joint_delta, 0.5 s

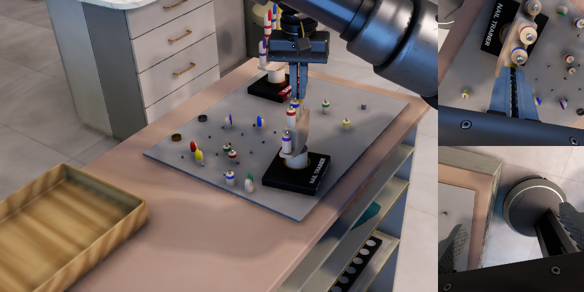R joints 132 34 -110 131 -70 29 -131, 399 -221 260, 0 0 -100, -68 -73 0, 110. L joints 128 42 -118 134 -71 20 132, 402 280 208, 0 0 -100, 72 70 0, 4. Torso joints 741. Camera -331 851 708, 74 -38 -56, -51 -86 -8

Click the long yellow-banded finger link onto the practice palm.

R498495498490499502494500 L473501491488504474486496 T499
